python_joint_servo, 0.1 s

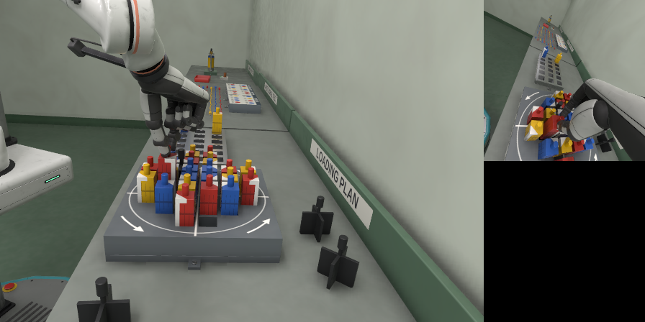R joints 6 15 101 16 91 -136, 540 100 191, -5 9 -99, 4 100 9, 0, tips 20 56 176, 22 85 178, 9 64 89, -14 61 80, -31 60 72. Torso joints 461. Camera 907 -492 443, -29 88 -37, 94 34 7
arm.servo_j([0.112, 0.255, 1.771, 0.285, 1.585, -2.370])
arm.gripper.move(0.000)
arm.move_thumb(0.020, 0.056, 0.176)
arm.move_index(0.022, 0.085, 0.178)
arm.move_middle(0.009, 0.064, 0.089)
arm.move_ring(-0.014, 0.061, 0.080)
arm.move_little(-0.031, 0.060, 0.072)
torso.move(0.461)

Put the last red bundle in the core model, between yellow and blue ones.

arm.servo_j([0.112, 0.265, 1.791, 0.305, 1.552, -2.381])
arm.move_thumb(0.022, 0.072, 0.171)
arm.move_index(0.024, 0.070, 0.173)
arm.move_middle(0.009, 0.063, 0.090)
